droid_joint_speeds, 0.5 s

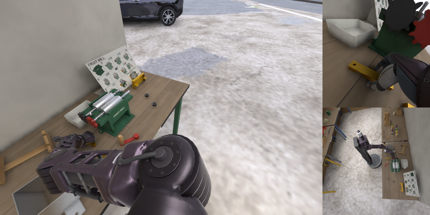R joints 66 -6 114 44 -142 -26 103, 586 -382 18, 34 -4 -94, -13 -99 0, 23, tips 12 15 104, 13 64 105, 5 36 63, -8 33 55, -18 33 50. Torso joints 759. Base. Head -76 44. Camera 72 -82 685, 18 -70 -69, -97 -25 0

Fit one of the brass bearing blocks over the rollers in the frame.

[0.00, 0.00, 0.00, 0.00, 0.00, 0.00, 0.00, 0.82, 0.000, 0.014, 0.000, 0.000, -0.013, 0.001, 0.000, 0.000, 0.000, 0.000, 0.000, 0.000, 0.000, 0.000, 0.000, 0.000, 0.000, 0.000, 0.000, 0.00, 0.00]
